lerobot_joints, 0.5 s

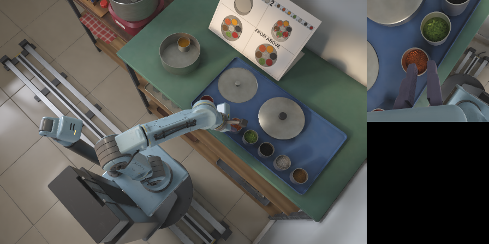R joints 29 -13 8 116 -34 52 -157, 396 -173 90, 41 -44 -80, -74 -68 0, 17. Torso joints 186. Base. Camera 54 -316 1166, 20 27 -94, 69 -73 -6
{"j1.pos": 28.8, "j2.pos": -12.9, "j3.pos": 7.8, "j4.pos": 116.2, "j5.pos": -33.7, "j6.pos": 52.1, "j7.pos": -156.7, "grip.pos": 24, "t1.pos": 186.2, "forward.pos": 0.0, "left.pos": 0.0, "turn_left.pos": 0.0}

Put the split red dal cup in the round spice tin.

{"j1.pos": 29.1, "j2.pos": -11.3, "j3.pos": 7.7, "j4.pos": 118.7, "j5.pos": -34.1, "j6.pos": 47.4, "j7.pos": -153.5, "grip.pos": 24, "t1.pos": 186.2, "forward.pos": 0.0, "left.pos": 0.2, "turn_left.pos": 0.0}
